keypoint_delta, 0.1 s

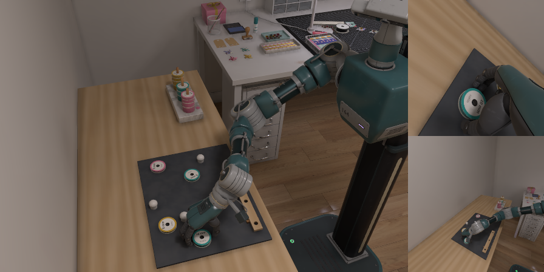R -29 925 633, 0 100 -1, -96 -1 -29, 62, tips 15 8 124, 23 86 125, 7 85 125, -10 41 66, -22 39 60. Base. Camera 948, -2 64 76, 100 3 0

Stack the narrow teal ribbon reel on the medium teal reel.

R500500500494500499506500503t500506500i500495500m500495500r500500499l500500500 B500500500
